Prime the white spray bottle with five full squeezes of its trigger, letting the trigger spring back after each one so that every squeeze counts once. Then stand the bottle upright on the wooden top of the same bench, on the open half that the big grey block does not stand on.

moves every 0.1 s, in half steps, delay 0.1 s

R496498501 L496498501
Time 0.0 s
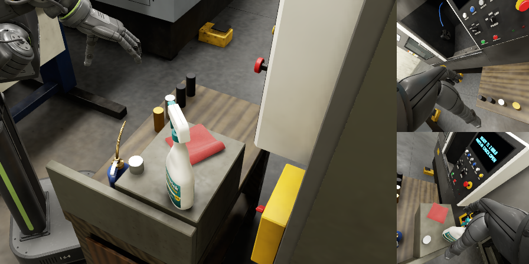C544 R458610418500600500595500530081t513490603i518589604m503590605r489590602l476588586e368593401 L461614535500600500405500470081t513510603i518411604m503410605r489410602l476412586e381571580

Rm500499500
Ri498500500m500484499r500491501l500498501
Ri496500500m500463488r500464495l502480506
Ri496500500m501453468r502447473l505455497
Ri497500500m502465463r502457456l506449473
Rm501485473l503468461
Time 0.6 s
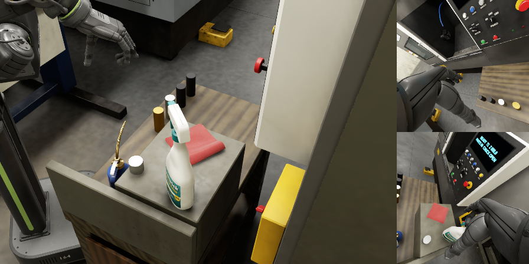C544 R458610418499600500595500530064t513490603i514589604m504544584r490542587l479553589e368593401 L461614535500600500405500470081t513510603i518411604m503410605r489410602l476412586e381571579

Rm501496489l502490471
Rm500499495l500500486
Rm500500496r500501496
R498500501502502499500m500500497l500501497
R499502498504506499500
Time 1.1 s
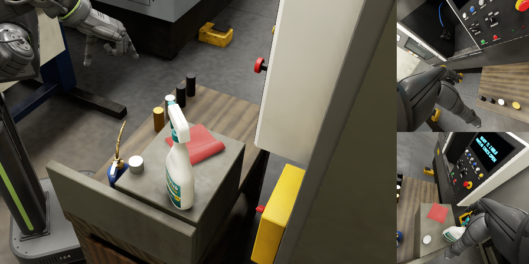C544 R458610418499600500595500530061t513489603i513589604m505537563r491533557l482532551e368593401 L461614535500600500405500470081t513510603i518411604m503410605r489410602l476412586e381571579

R500506494509510495500r500500499
R501508489513516494500
R502512487518522492500
R503516482524528490500e484534482
R504520480526530489500e484552472
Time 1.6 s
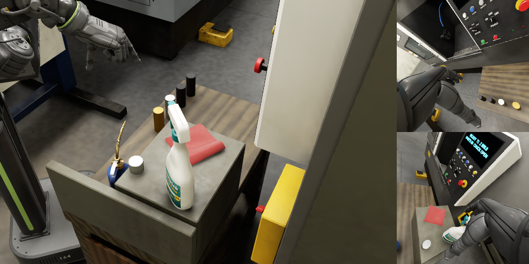C544 R459612416504599509598494518061t513489603i513589604m505537562r491534556l482533550e366595400 L461614535500600500405500470081t513510603i518411604m503410605r489410602l476412586e381571580

R506522479528532489500e486556471
R508522479528534489500e479542482
R506522479528534489500
R504522480528534489500
R504522480528534489500e473528494
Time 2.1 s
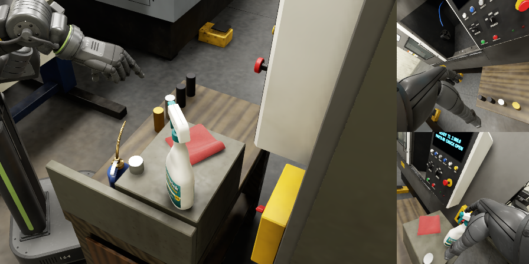C544 R462618411519594530598484488061t513489603i513589604m505537562r491534556l482533550e360606396 L461614535500600500405500470081t513510603i518411604m503410605r489410602l476412586e381571580

R503522478530534488500e475532494
R505522477530534488500e475530496
R505524477528534489500e478528497 L498500501
R506524479528534489500e478528497
R504522482528534489500e482530496
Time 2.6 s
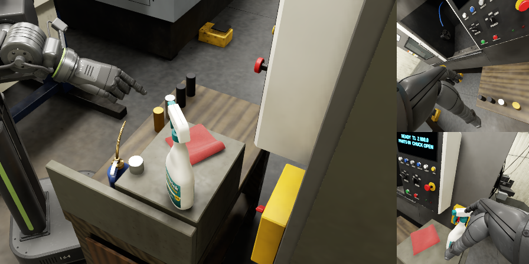C544 R464623406537583543589482459061t513489603i513589604m505536562r491534556l482533550e355612394 L461614535500600500405500470081t513510603i518411604m503410605r489410602l476412586e381571580

R504522482528534489500e480526498
R504522482527534487500e482526497
R504524480527534487500e487520500
R504524482528534489500e487524498
R504524482528534489500e490514501
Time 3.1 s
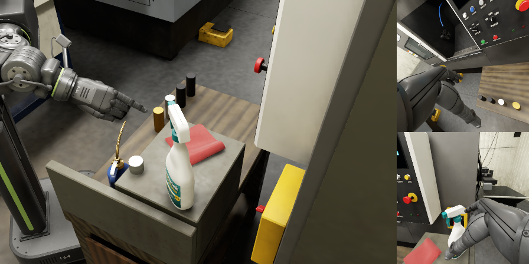C544 R466628402554570547575485436061t513489603i513589604m505536562r491534556l482533550e351617394 L461614535500600500405500470081t513510603i518411604m503410605r489410602l476412586e381570580

R506522481530534488500
R506522481530534488500
R505524484530534488500
R505524484528534489500
R505524484528532489500
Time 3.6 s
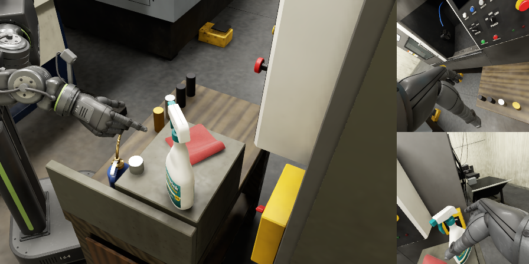C544 R469633397573552544552498415061t513489603i513589604m505537562r491534556l482533550e349619394 L461614535500600500405500470081t513510603i518411604m503410605r489410602l476412586e381571580

R505522484528532489500
R506518485524528490500
R504514488520524491500
R502510493515518495500
R501506496511514496500
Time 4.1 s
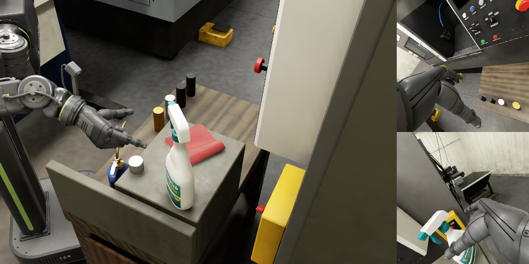C544 R471637394584540536536510407061t513489603i513589604m505537562r491534556l482533550e351626392 L461614535500600500405500470081t513510603i518411604m503410605r489410602l476412586e381571580

hold
R498500501
R496500501
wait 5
R494496502
hold
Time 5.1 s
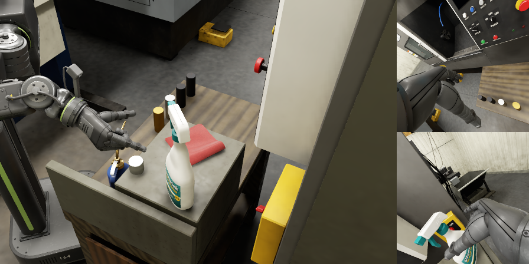C544 R471638393586538534531513406061t513489603i513589604m505536562r491534556l482533550e352629391 L461614535500600500405500470081t513510603i518411604m503410605r489410602l476412586e381571580

hold
hold
R499500503
R506504506
R519510513500502500500
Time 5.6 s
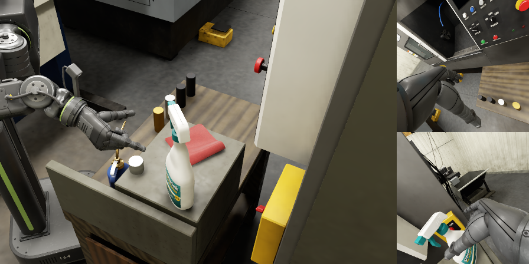C544 R471638393586538534531513406061t513489603i513589604m505536562r491534556l482533550e352629391 L461614535500600500405500470081t513510603i518411604m503410605r489410602l476412586e381571580

R534516518499504498500
R546522525499504498500
R556526528499504498500
R560528529500504500500
R557524525
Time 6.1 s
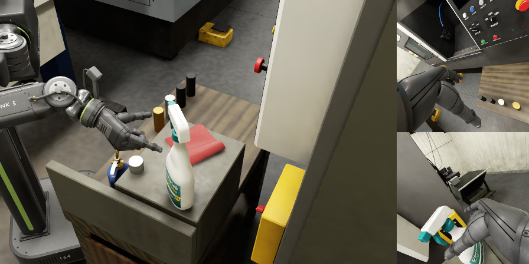C544 R482644398587537532529513405061t513489603i513589604m505536562r491534556l482533550e365632387 L461614535500600500405500470081t513510603i518411604m503410605r489410602l476412586e381571580

R547520522
R535514516
R520508510
R510502505
R501500504
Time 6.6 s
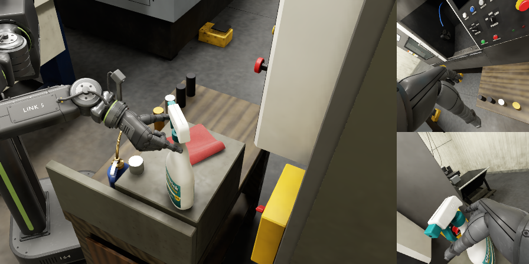C544 R490647401587537531528513405061t513489603i513589604m505536562r491534556l482533550e374633386 L461614535500600500405500470081t513510603i518411604m503410605r489410602l476412586e381571580

hold
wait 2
R499498503t500505501i500495501
Rt500511501i500490501
R501498502t500512501i500487501
Rt500513500i500487500
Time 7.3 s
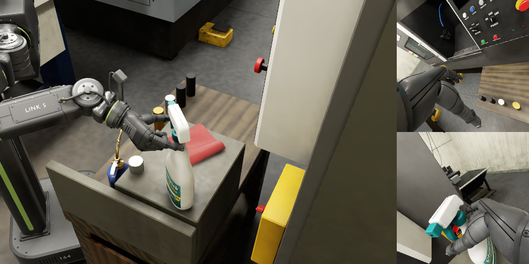C544 R491647401587537531528513405049t513497605i513581605m505536562r491534556l482533550e375633386 L461614535500600500405500470081t513510603i518411604m503410605r489410602l476412586e381571580

R500498500t500512500i500487500
R499498496497498499500t500508500i500488500
R498498494t500510500i500491500m500500499r500500499l501500499
R498498494496498499500t501522499i501482499m500500497r500500497l500500498
R498498494496498499500t502532496i502475496l501500498
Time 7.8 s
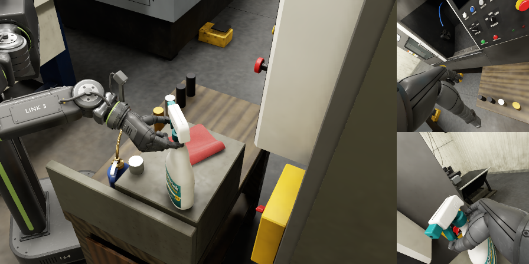C544 R491647401587537531529512405038t512503604i512570605m505537562r491534555l482533550e375633386 L461614535500600500405500470081t513510603i518411604m503410605r489410602l476412586e381571580

R500498494m500500497l501500498
Rt503528493i503473492m500500497r500500498l501500498
R498498501499500498500t503527493i504472492r500500498
Rm500500497r500500498l500500498
Rt504528493r500500498l500500498
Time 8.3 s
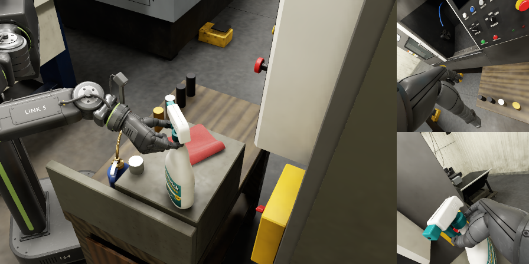C544 R492647400587537531530510405025t512513605i513565605m505537557r492534552l482533546e375633386 L461614535500600500405500470081t513510603i518411604m503410605r489410602l476412586e381571580

hold
Rm500500498r500500498l500500498
hold
hold
R496496501m500501498r500501499l500501499
hold
hold
R496494501
Rr500501499l500501500
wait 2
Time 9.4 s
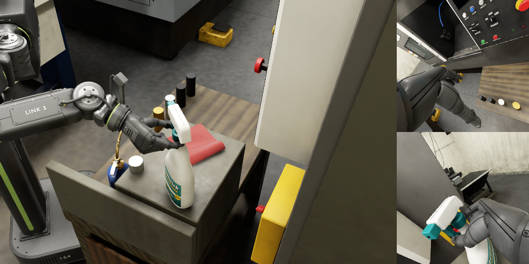C544 R492647399587537531530510405026t512513605i513565605m505538552r492535548l482535543e375633386 L461614535500600500405500470081t513510603i518411604m503410605r489410602l476412586e381571580

R494496502
Rt503521495i502479495r500501499
R495496504t501507499i500493499r500501500
R495496504t500499500i500501500r500499500
R494496508502500499500t500499500r500499500
R493496511503500501500t500502500i501499500
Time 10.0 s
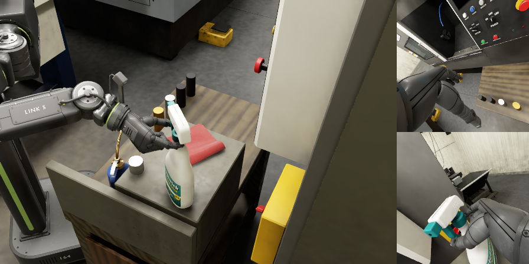C544 R491647400587537531530510405035t512506605i512570605m505538552r492535547l482535543e375633386 L461614535500600500405500470081t513510603i518411604m503410605r489410602l476412586e381571580

R492498513503502503500t500504500i501498500
R491498516503502503500t500502500i501500500m500500502r500500501l500499501
R492498513t501497500i501506500m500499505r500499503l500500502
R494496508502500499500t502491500i501513500m500498506l500499503
Rt502485499i501518497m500499506r500499506
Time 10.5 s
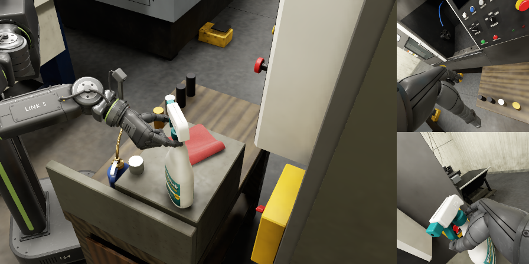C544 R490647403587538531529512405042t512502604i513576605m505537556r492534549l481535544e375633386 L461614535500600500405500470081t513510603i518411604m503410605r489410602l476412586e381571580

Ri500511498m500500505l501498504
Rt500494499i499503499
Rt500499500
Rr500500501l500500502
Rm500500501
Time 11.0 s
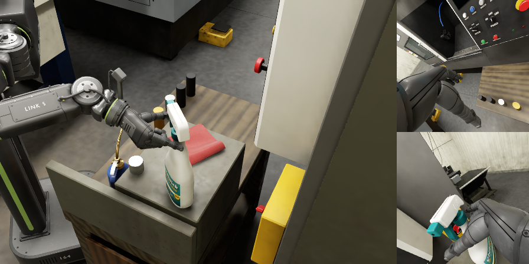C544 R490647403587537532529513405061t513489603i512589604m505536562r492533555l482533549e375633386 L461614535500600500405500470081t513510603i518411604m503410605r489410602l476412586e381571580

hold
R497498503
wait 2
R496500501t500505501i500495501
R496500501500498500500t500511501i500489502
Rt500511501i500489501
R498500501t500512500i500487500
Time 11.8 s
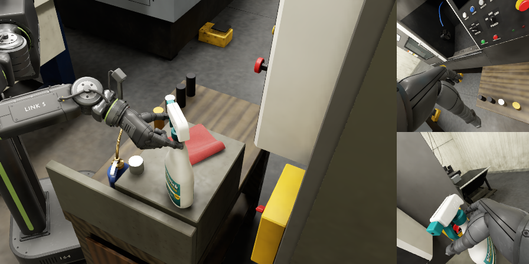C544 R490647403587537532530513405046t513499605i512579605m505536563r492533555l482533550e374633386 L461614535500600500405500470081t513510603i518411604m503410605r489410602l476412586e381571580

Rt499512500i500488500
R499500498497498499500t500512500i500497500
R499498496495498497500t500504500i500495500
R499498496495498497500t501514499i501484499m500500498r500501499l500500498
R500500494496498499500t501524497i502473497m500500497r500500497
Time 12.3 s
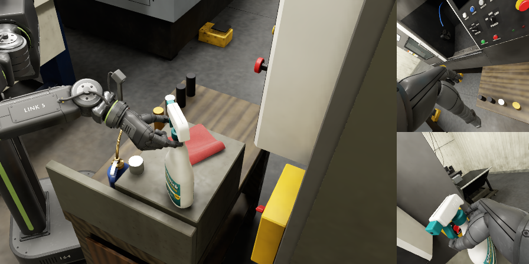C544 R490647402587537533531511405037t513505605i512574605m505536562r492533555l482533550e374633386 L461614535500600500405500470081t513510603i518411604m503410605r489410602l476412586e381571580

R500500494496498499500t502529495i503472495l501500498
R499498498497498499500t503529494i503472494m500500497r500500498l501501498
Rt502527493i503473493m500500497r500500498
Rt503527493i503473493r500500498l500500498
R496496501m500500497r500500498l500500498
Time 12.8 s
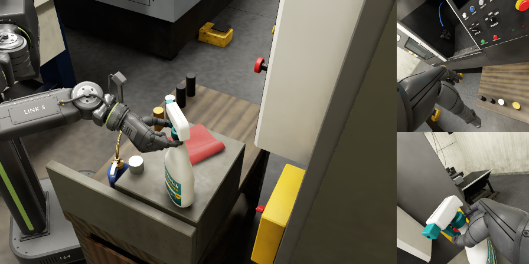C544 R491648401587538533532509406024t512514604i513565605m505536558r492534552l483534547e374633386 L461614535500600500405500470081t513510603i518411604m503410605r489410602l476412586e381571580

Rt503519496i502480496r500500498
Rt503511498i501488498m500500498r500500498l500500498
Rm500500498r500501498
Rl500501498
Rt503513498m500501498
hold
